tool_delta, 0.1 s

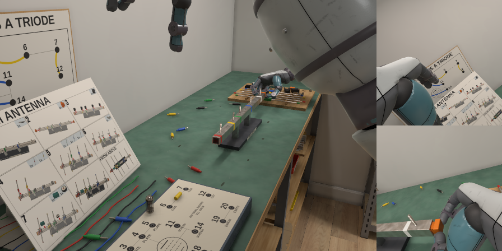R 324 431 1429, -40 62 -68, -86 0 51, 8, tips 24 37 133, 27 76 136, 8 56 78. L -71 45 608, -34 91 25, 72 42 -55, 119, tips 21 14 152, 30 -130 154, 6 -130 154. Base. Camera 498, 0 37 93, 100 0 0

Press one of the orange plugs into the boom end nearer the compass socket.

R507498507499499501492t503516493i502485492m500500500 L499501500500500500500t500500500 B500500500
